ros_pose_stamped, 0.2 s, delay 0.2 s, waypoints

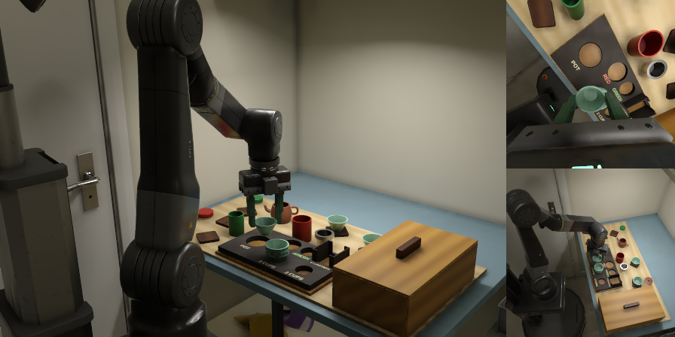R 391 121 122, 0 1 -100, 94 -33 -1, 54. Base. Camera -339 -805 641, 57 76 -32, 79 -61 -3
pose: {position: {x: 0.3905, y: 0.1206, z: 0.1224}, orientation: {x: -0.817, y: -0.577, z: 0.000, w: 0.004}}
gripper: {position: 0.0538}
base: {forward: 0.0000, left: 0.0000, turn_left: 0.000}

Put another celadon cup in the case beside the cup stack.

pose: {position: {x: 0.4057, y: 0.0261, z: 0.1164}, orientation: {x: -0.825, y: -0.565, z: -0.001, w: -0.001}}
gripper: {position: 0.0497}
base: {forward: 0.0000, left: 0.0002, turn_left: 0.000}
